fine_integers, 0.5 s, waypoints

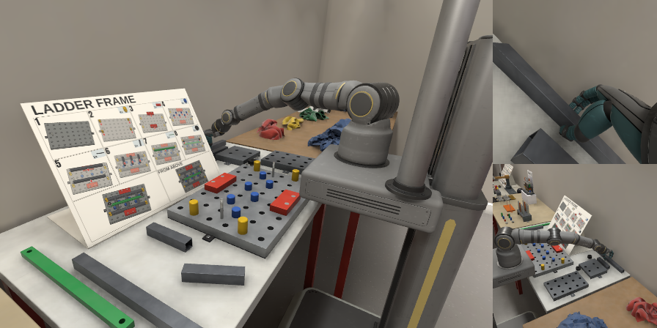R 734 -109 -5, 20 0 -98, 98 0 20, 32, tips 13 17 104, 20 62 105, 5 62 105. Base. Camera -11 792 388, 46 -81 -37, -86 -51 3
73427,-10944,-485,21123,21219,2170,3204,1275,1705,10419,2002,6160,10527,529,6178,10549,0,0,0

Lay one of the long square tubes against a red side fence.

73450,-10928,-564,21114,21214,2171,836,1280,2321,10420,2003,5358,10530,528,5391,10556,23,-28,0
